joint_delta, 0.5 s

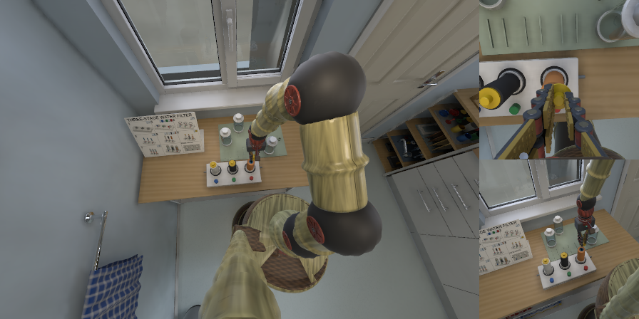R joints -29 10 38 113 -2 18 14, 390 196 212, 1 -1 -100, 29 -96 1, 13. Torso joints 400. Camera 30 206 1065, 35 7 -93, 20 -98 0

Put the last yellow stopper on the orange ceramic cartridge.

R484506513505518477499487
